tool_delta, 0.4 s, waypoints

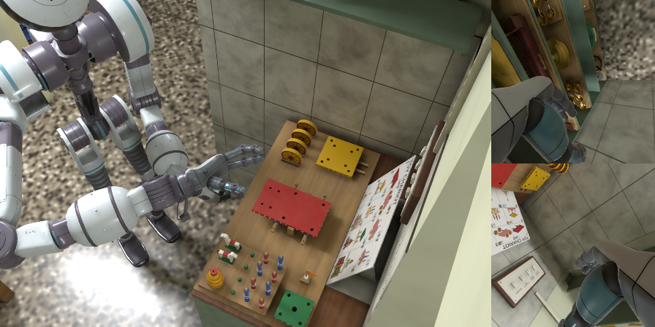R -25 1261 778, 91 -33 -27, 34 20 92, 119, tips 21 -14 152, 30 130 154, 6 130 154. L -163 1874 1125, 36 34 87, -52 -70 49, 56, tips 22 -19 153, 30 -96 155, 6 -96 154. Base. Camera 2585, -3 84 54, 100 3 0

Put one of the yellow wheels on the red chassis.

R545498472521536574500t500500500i500500500m500500500 L500500500t500500500i500500500m500500500 B500500500
